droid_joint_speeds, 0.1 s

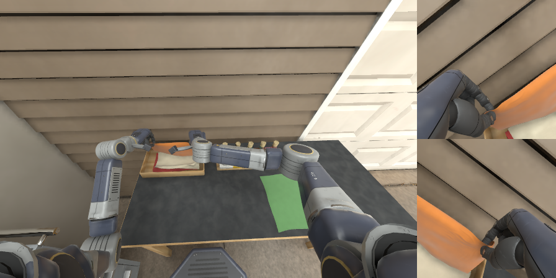R joints 12 68 -93 83 12 -64 84, 592 59 142, 33 12 -94, 93 10 34, 0, tips 13 48 122, 16 61 124, 7 45 63, -10 43 56, -22 42 51. L joints 42 28 -35 94 31 -61 -9, 599 260 153, 33 -12 -94, -94 10 -34, 0, tips 15 -38 123, 17 -52 124, 7 -45 62, -10 -43 56, -22 -42 51. Torso joints 609. Base. Camera 115 -2 671, 70 -3 -72, -4 -100 0

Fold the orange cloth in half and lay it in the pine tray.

[0.00, 0.00, 0.00, 0.00, 0.00, 0.00, 0.00, 1.00, 0.000, 0.000, 0.000, 0.000, 0.000, 0.000, 0.000, 0.000, 0.000, 0.000, 0.000, 0.000, 0.000, 0.000, 0.000, 0.00, 0.00, 0.00, 0.00, 0.00, 0.00, 0.00, 1.00, 0.000, 0.000, 0.000, 0.000, 0.000, 0.000, 0.000, 0.000, 0.000, 0.000, 0.000, 0.000, 0.000, 0.000, 0.000, 0.000, 0.000, 0.000, 0.00]
